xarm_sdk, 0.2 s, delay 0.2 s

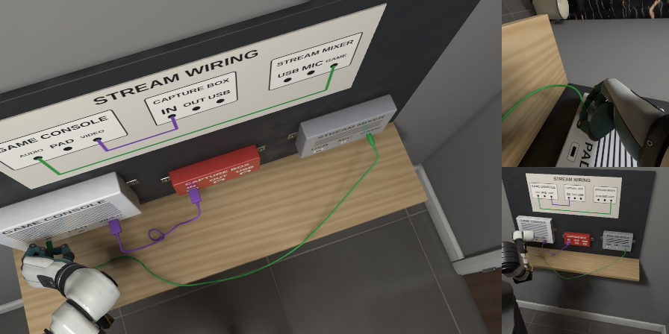R 686 -251 968, 67 -39 -63, 51 86 0, 1, tips 19 34 106, 19 56 108, 7 45 63, -10 43 56, -22 42 51. Base. Camera 272 -418 2037, 19 -22 -96, -76 -65 0
arm.set_servo_cartesian([685.9, -251.3, 967.5, 179.9, 50.6, 149.4])
arm.set_gripper_position(12)
arm.move_thumb(19.1, 33.9, 106.5)
arm.move_index(18.7, 55.9, 108.2)
arm.move_middle(6.8, 44.7, 62.6)
arm.move_ring(-9.9, 43.3, 55.7)
arm.move_little(-21.7, 41.7, 51.3)
base.move(0.0, 0.0, 0.0)

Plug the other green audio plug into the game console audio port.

arm.set_servo_cartesian([691.8, -256.6, 969.5, 180.0, 50.8, 149.4])
arm.set_gripper_position(0)
arm.move_thumb(20.1, 53.8, 93.9)
arm.move_index(23.4, 35.3, 92.6)
arm.move_middle(6.8, 44.7, 62.5)
arm.move_ring(-10.0, 43.6, 55.4)
arm.move_little(-21.3, 41.7, 51.3)
base.move(0.1, 0.0, 0.0)
